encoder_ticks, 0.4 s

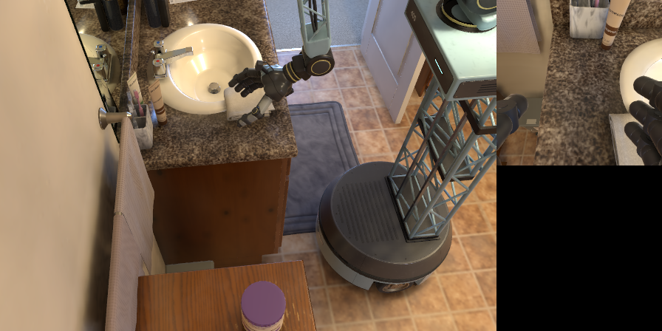R joints -3 56 -3 136 1 -63 94, 663 16 161, 78 -4 -62, -4 -100 1, 118, tips 0 -72 176, 30 69 178, 0 70 178, -30 69 178. Torso joints 818. Camera 739 998 1177, -6 -59 -81, -99 10 -1
2014,2685,2015,3593,2062,1332,3119,118,0,-72,176,30,69,178,0,70,178,-30,69,178,818

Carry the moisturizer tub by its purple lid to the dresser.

2042,2794,1993,3524,2021,1287,3132,118,0,-72,176,30,69,178,0,70,178,-30,70,177,819
